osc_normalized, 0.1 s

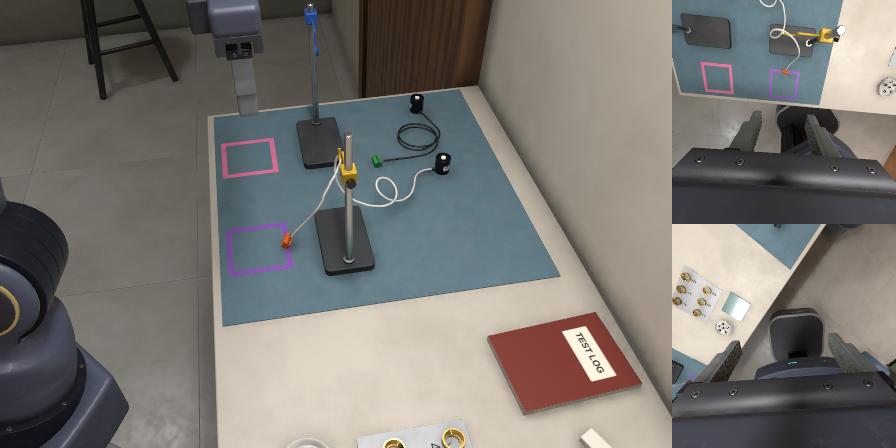R 439 74 1105, 0 0 -100, 0 -100 0, 110. L 117 503 1070, -1 0 -100, 76 -65 -1, 55. Camera 568 126 1452, -45 52 -72, 77 64 -2

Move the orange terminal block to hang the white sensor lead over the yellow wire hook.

done
